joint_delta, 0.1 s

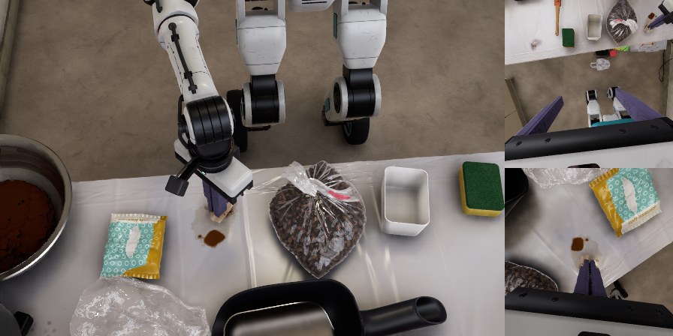R joints 65 16 -40 42 42 -96 60, 625 -266 16, 0 0 -100, -74 -67 0, 3. L joints 135 31 -101 94 -50 100 -117, 392 126 370, 0 0 -100, 0 -100 0, 128. Torso joints 306. Camera 1117 -248 958, -51 5 -86, 8 100 0

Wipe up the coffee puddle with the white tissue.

R517487498458496515483503
